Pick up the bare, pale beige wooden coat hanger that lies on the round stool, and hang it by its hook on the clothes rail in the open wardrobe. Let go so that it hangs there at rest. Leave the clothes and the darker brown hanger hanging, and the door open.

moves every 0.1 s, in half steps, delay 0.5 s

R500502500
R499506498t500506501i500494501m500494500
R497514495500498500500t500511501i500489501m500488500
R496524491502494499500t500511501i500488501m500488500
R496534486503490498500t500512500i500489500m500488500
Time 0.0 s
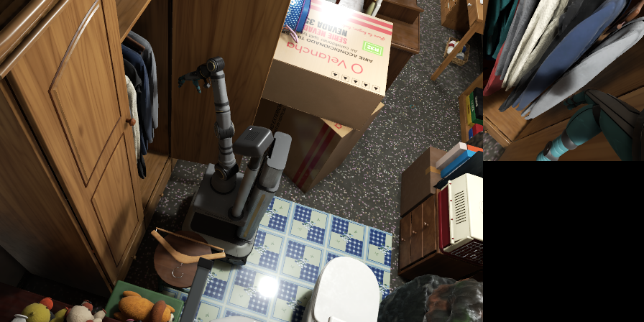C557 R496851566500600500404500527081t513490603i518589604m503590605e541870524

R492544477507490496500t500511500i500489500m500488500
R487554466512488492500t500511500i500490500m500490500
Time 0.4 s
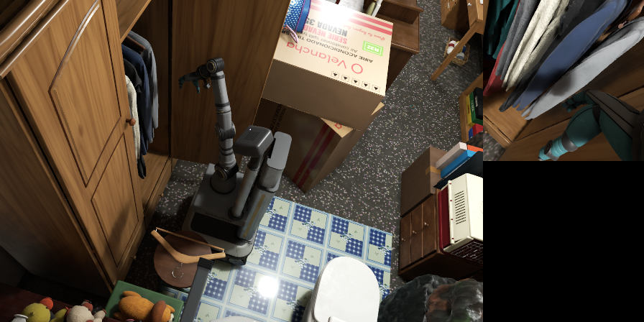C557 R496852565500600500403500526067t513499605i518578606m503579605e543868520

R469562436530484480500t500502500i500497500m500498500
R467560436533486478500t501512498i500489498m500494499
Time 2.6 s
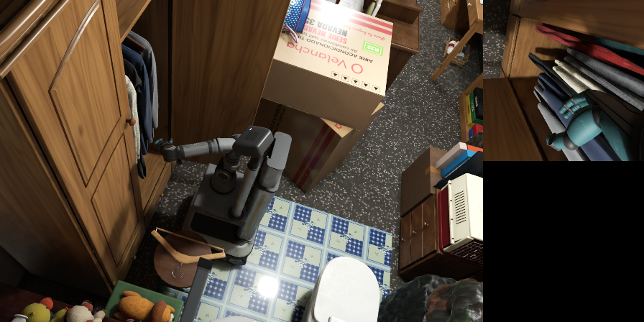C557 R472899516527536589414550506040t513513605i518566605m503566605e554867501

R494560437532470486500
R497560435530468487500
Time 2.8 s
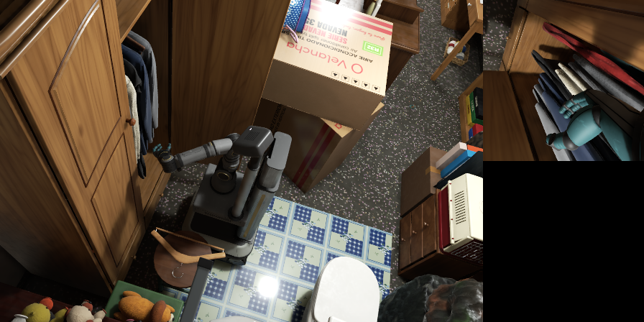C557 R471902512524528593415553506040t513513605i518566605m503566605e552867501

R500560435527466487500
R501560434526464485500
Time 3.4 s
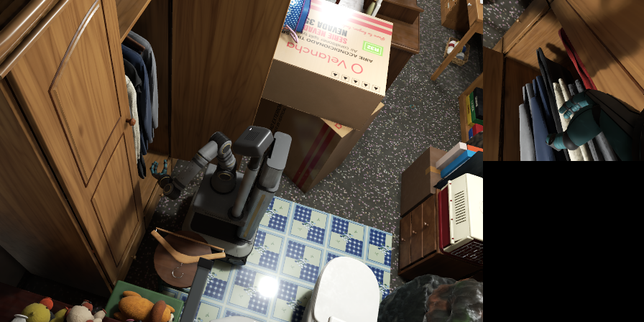C557 R468917495497495600422563501040t513513605i518566605m503566605e533869502

R513560429519460485500
R517560428516460484500
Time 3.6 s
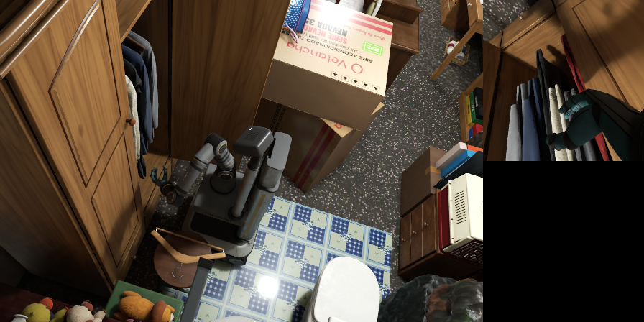C557 R467922489485487598425566498040t513513605i518566605m503566605e528871501

R521562428516460484500
R526560424516460484500
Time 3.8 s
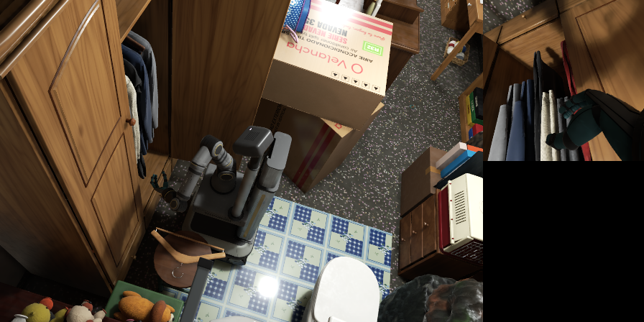C557 R467927482474482595429570493040t513513605i518566605m503566605e524873499

R533560420515460483500e468536459
R541562417515460483500e476536453
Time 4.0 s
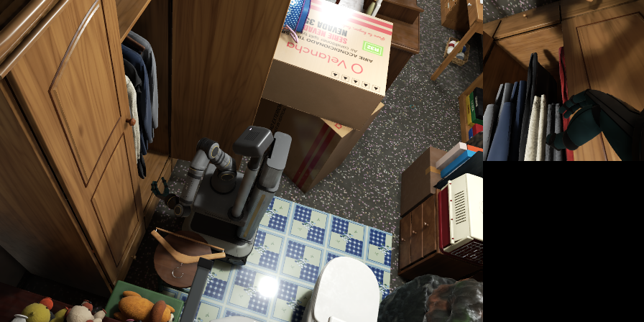C557 R468930478464479591432572490040t513513605i518566605m503566605e522874498

R549562414514460481500e494530444
R556560412514460481500e502528438
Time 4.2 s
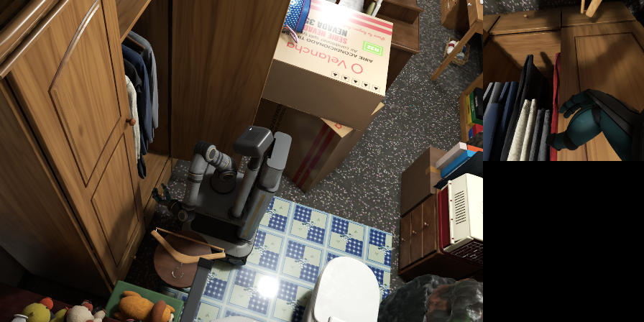C557 R469937469450476583438577485040t513513605i518566605m503566605e518878493

R567558409514462481500
R575556411514462481500
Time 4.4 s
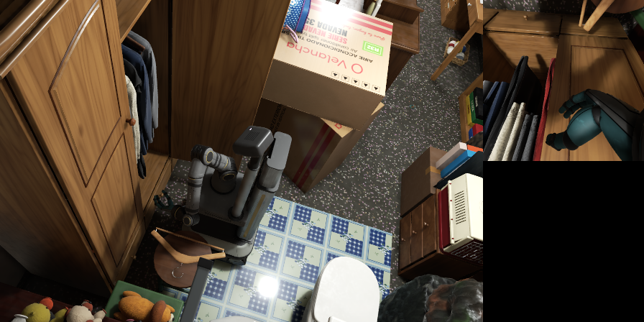C557 R471942462439474575444581482040t513513605i518566605m503566605e515881489

R582550414513464479500
R585544419513466479500
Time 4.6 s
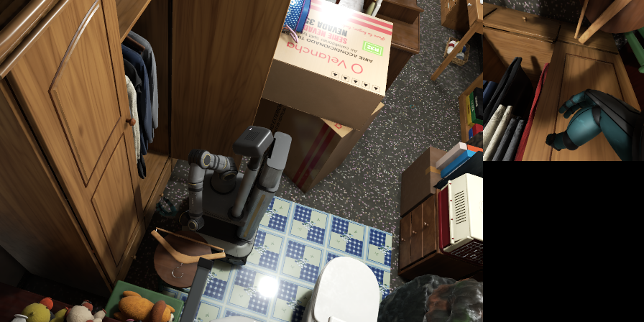C557 R475947454429475566450584480040t513513605i518566605m503566605e514884485

R589538421512468478500
R594534425512470478500e518532452
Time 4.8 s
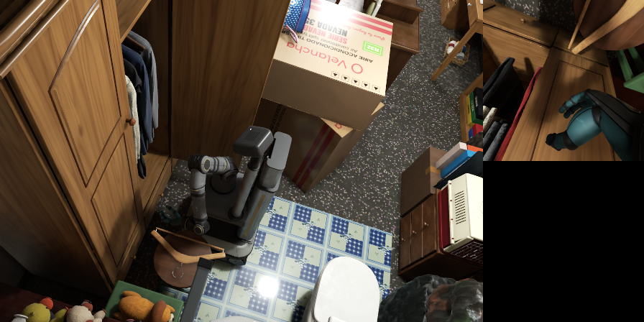C557 R480952446421476556458588478040t513513605i518566605m503566605e514886479

R599528429512470478500e521532452
R606524431512472478500e526532453
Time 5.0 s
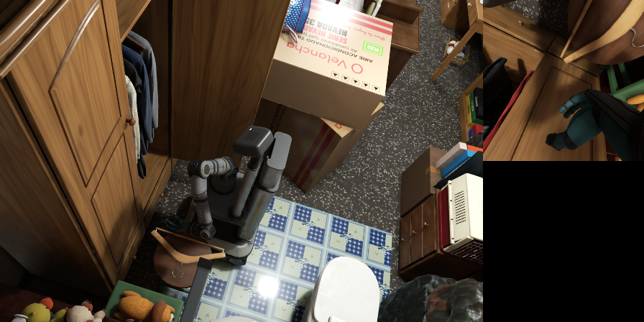C557 R487957438414479546465591477040t513513605i518566605m503566605e514889474

R609520436512472478500e532528454
R613518439513474477500e538528456
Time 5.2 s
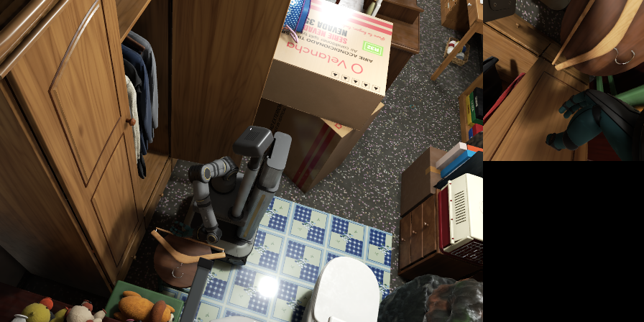C557 R494960431409483537473594478040t513513605i518566605m503566605e516892469

R613518446513476477500e550520457
R614520450514478478500e559518458
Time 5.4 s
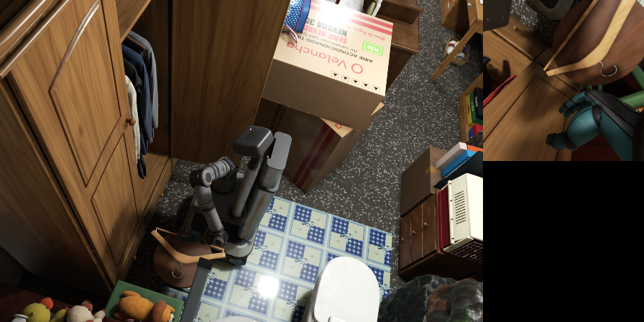C557 R503963424405488528482596479040t513513605i518566605m503566605e518895465

R615528459514482478500
R612538466517486479500
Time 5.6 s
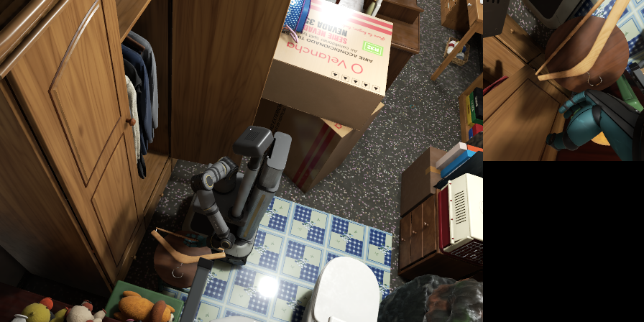C557 R510964419403492522488597481040t513513605i518566605m503566605e519896463

R595544477515490483500
R569542488512494489500
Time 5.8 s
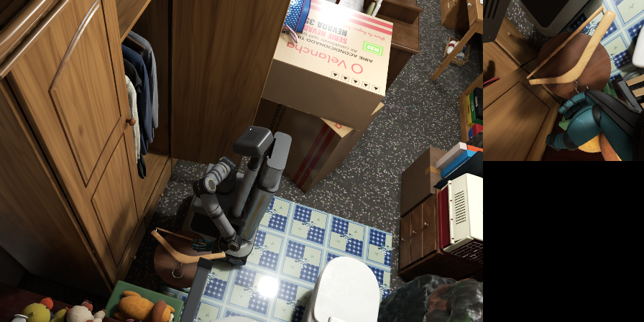C557 R522966412401500512498599486040t513513605i518566605m503566605e524900457

R542534494508496494500
R525524498
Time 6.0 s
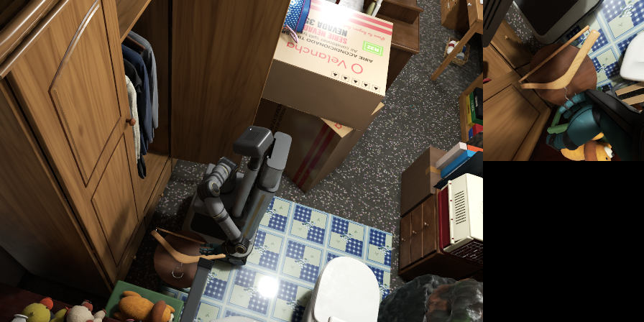C557 R530968409400504508503599489040t513513605i518566605m503566605e527900455

R516516499
R509508499501500497500
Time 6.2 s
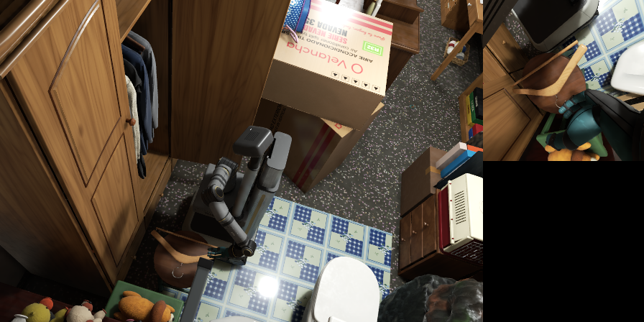C557 R541972405401511504511599496040t513513605i518566605m503566605e534905450

R503506501
hold
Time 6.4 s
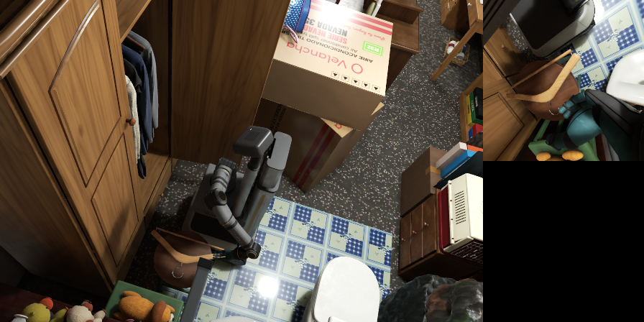C557 R546976405401513503513599499040t513513605i518566605m503566605e537908448

hold
hold
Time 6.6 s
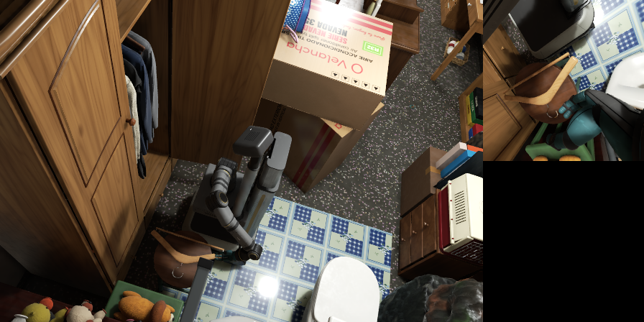C557 R548977404401513503513599500040t513513605i518566605m503566605e538910447

hold
hold
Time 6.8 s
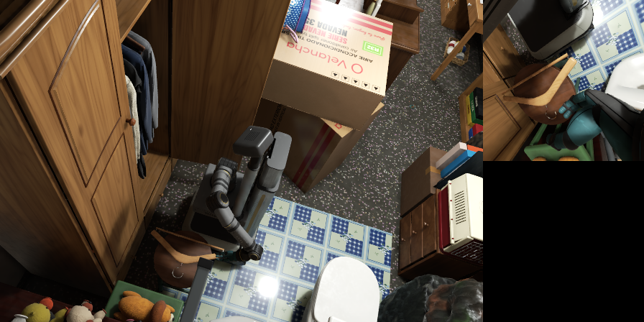C557 R548977404401514503514599500040t513513605i518566605m503566605e539910447

hold
hold
R499504503
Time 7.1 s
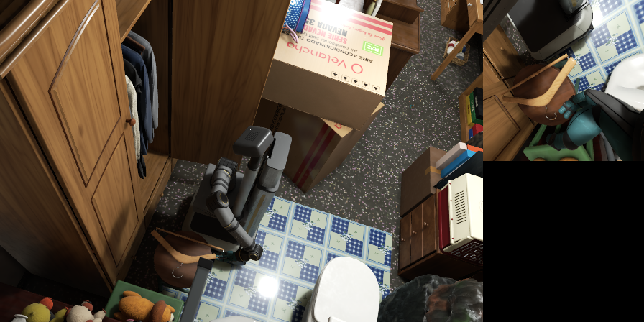C557 R548978404401514503514599500040t513513605i518566605m503566605e539910447

R499510503e497512499
R499524503e497526499
R500542500e499542498
R500556500e502552499
R500562500e503556498
R498562501e502556499
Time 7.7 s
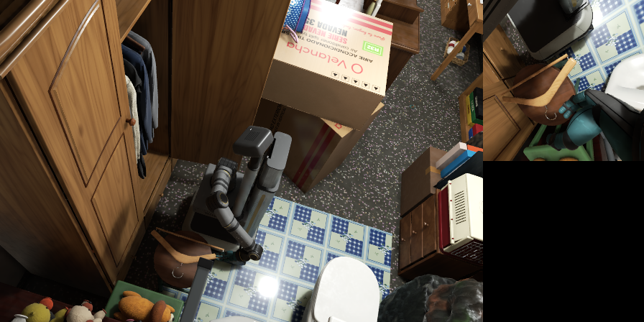C557 R548978404401514503514599500040t513513605i518566605m503566605e538910447

R498556501e500554500
R498556501e500554500
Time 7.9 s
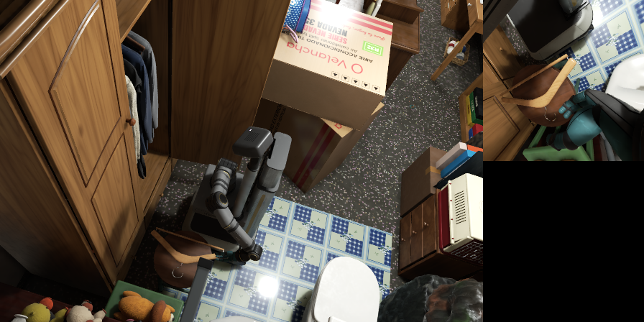C557 R548980405401514503514599500040t513513605i518566605m503566605e538912447

R500554500e500554500
R500556500e500554500
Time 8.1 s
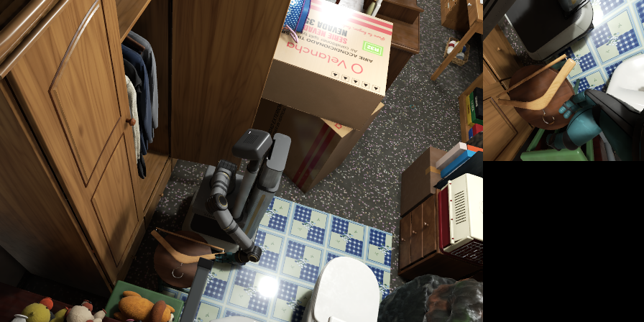C557 R548987404401514503514599500040t513513605i518566605m503566605e538918446

R500554500e500554500
R499552503e500552500
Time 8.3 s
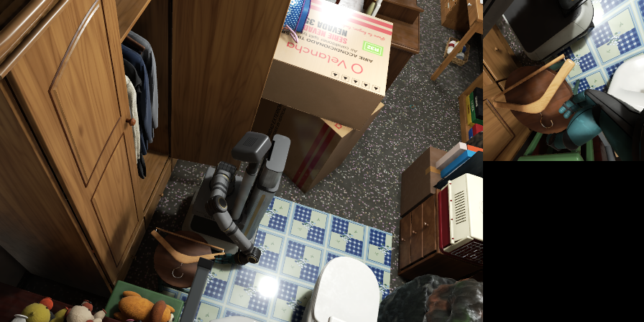C557 R548992404401514503514599500040t513513605i518566605m503566605e538923446

R499544503e498548501
R498530501e499534503
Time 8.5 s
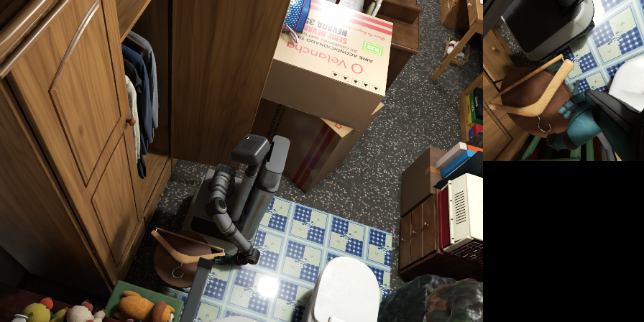C557 R548996404401514503514599500040t513513605i518566605m503566605e538928446

R500514500e501516502
Re500506500
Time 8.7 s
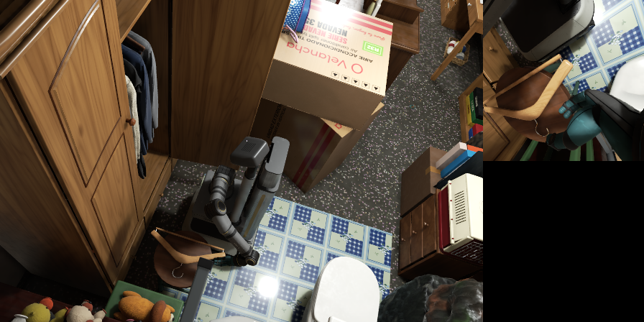C557 R548999404401514503514599500040t513513605i518566605m503566605e538933446

hold
hold
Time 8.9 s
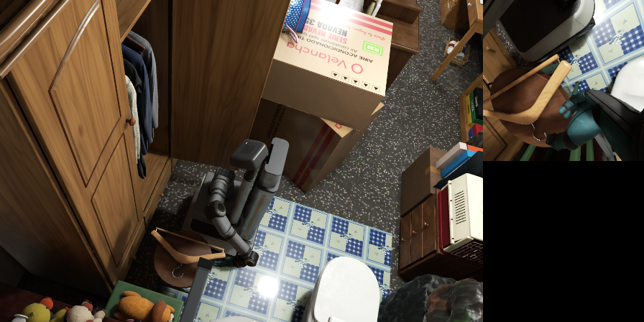C557 R548999404401514503514599500040t513513605i518566605m503566605e538935446

hold
R502522503499502503500t500502500i500498500m500498500
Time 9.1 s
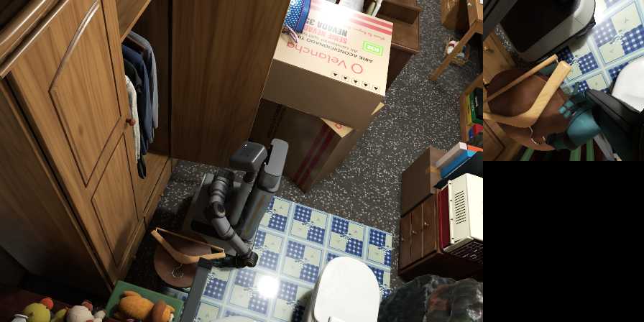C557 R548999404401514503514599500040t513513605i518566605m503566605e538939447

R504542507499504503500t500505500i500497500
R508562509501506504500t500502500i500498500
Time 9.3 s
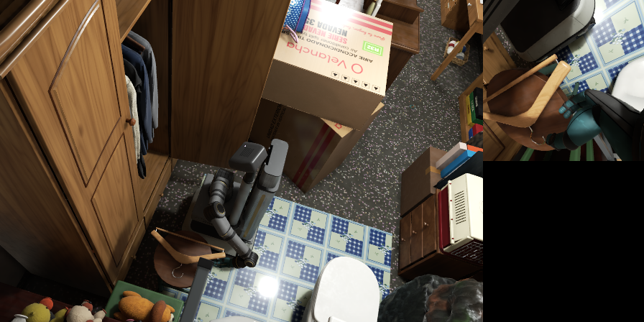C557 R548999404401514503514599500040t513513605i518566605m503566605e538939447

R508570512501506504500
R509570513501506504500
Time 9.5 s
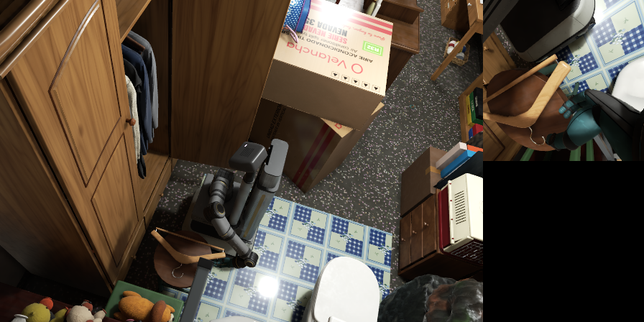C557 R548999404401514503514599500040t513513605i518566605m503566605e538939447

R507562517498508504500
R505544526499510503500
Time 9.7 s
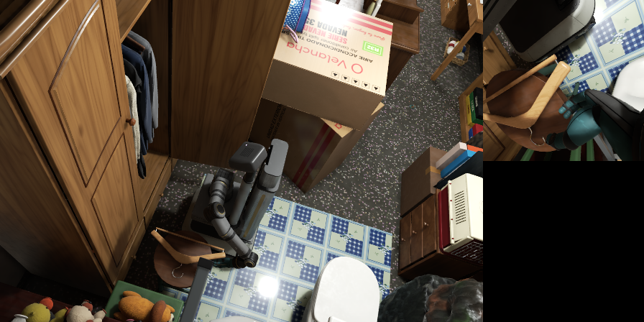C557 R548999405401513504513599500037t513515605i518564606m503564605e539941446

R502524532499514503500
R501510540501516502500e488508501
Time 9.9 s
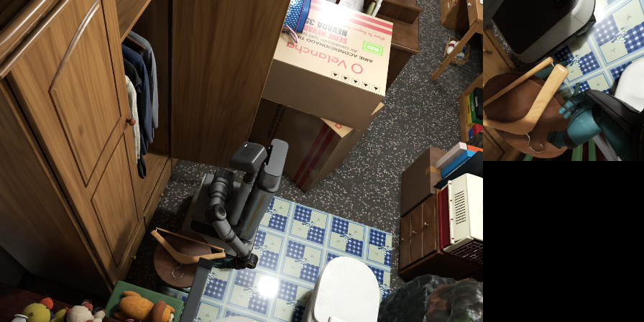C557 R549999406401512506512599500036t513516605i518563606m503564605e541945444

R499504542500518500500
R500504539500516500500
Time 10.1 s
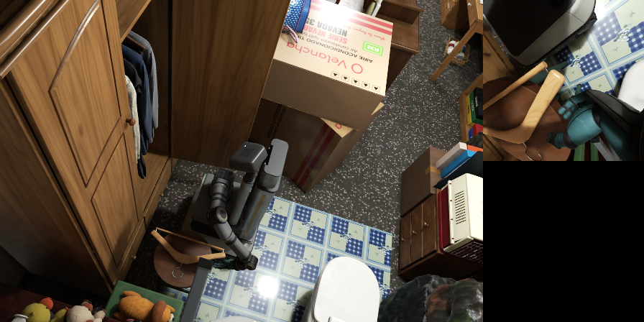C557 R550999407401510508510599499036t513515605i518563606m503564605e543948443

R499502534498514501500e498490501
R498502523499510503500
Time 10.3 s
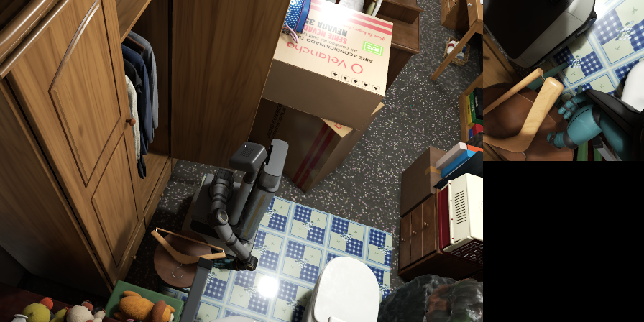C557 R550999410401509512509600499036t513515605i518563606m503564605e543950443

hold
hold
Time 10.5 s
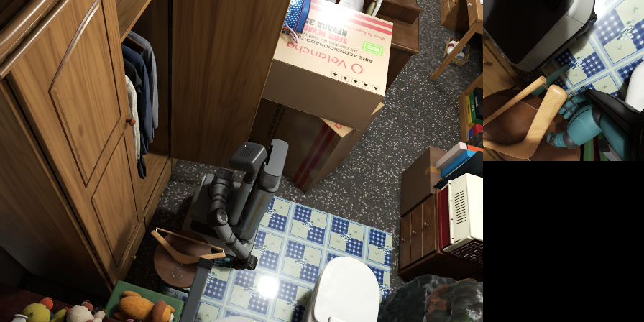C557 R550999414402509517509600499036t513515605i518563606m503564605e542950443

hold
Rt500503500i500497500m500497500
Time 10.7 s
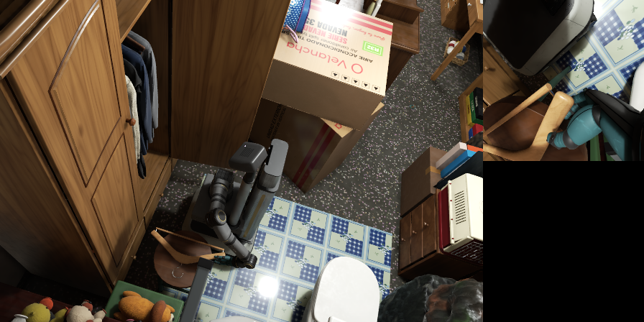C557 R550999416402509520509600498036t513515605i518563606m503564605e541950443

Rt500505500i500494500m500495500
Rt500505500m500495500
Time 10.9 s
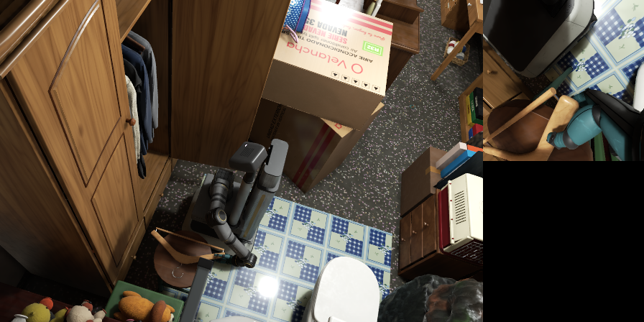C557 R550999418403508523508600498036t513515605i518563606m503564605e541949443

Rt500505500i500494500m500495500
Rt500505500i500494500m500495500
Rt500505500i500494500m500495500
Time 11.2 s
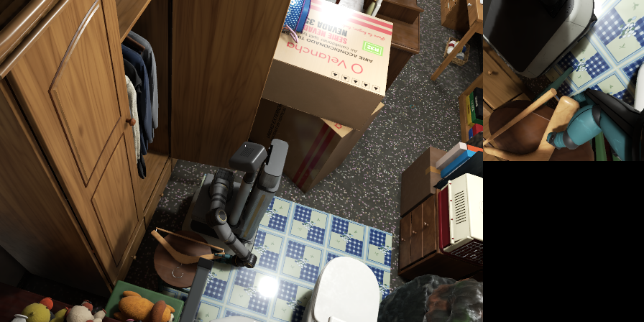C557 R550999418403508523508600498035t513516605i518563606m503563605e541949443

Rt500505500i500494500m500495500
Rt500505500i500494500m500495500
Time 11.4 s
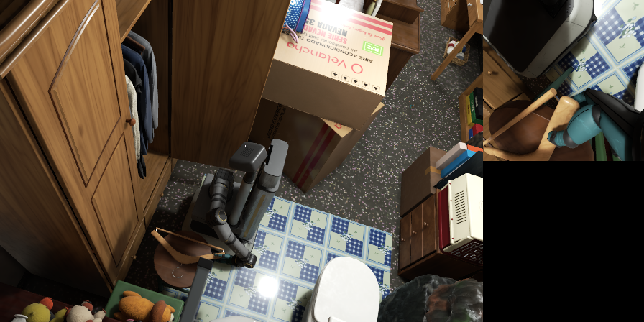C557 R550999418403508523508600498029t513518605i518559606m503560605e541949443

Rt500506500i500494500m500495500
Rt500501500i500498500m500495500
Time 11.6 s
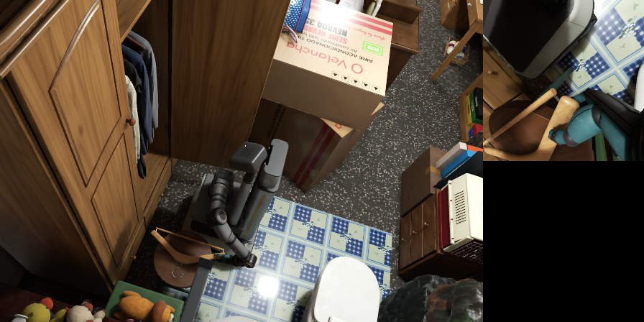C557 R550999418403508523508600498022t513522605i518555606m504557605e541949443

Rt500503499i500497499m500499500
Rt501514495i499490496m500497498
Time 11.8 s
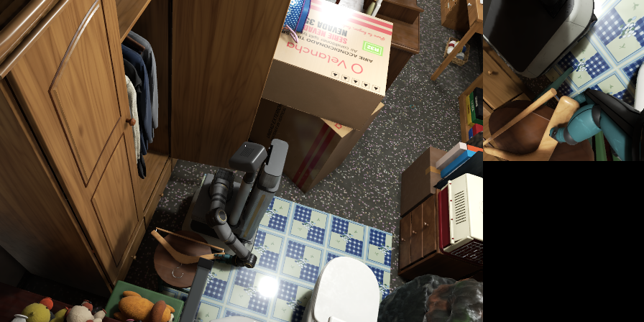C557 R550999418403508523508600498015t513525605i518552606m504554605e541949443

Rt502525490i499483493m500494496
Rt504531485i498479490m500490495
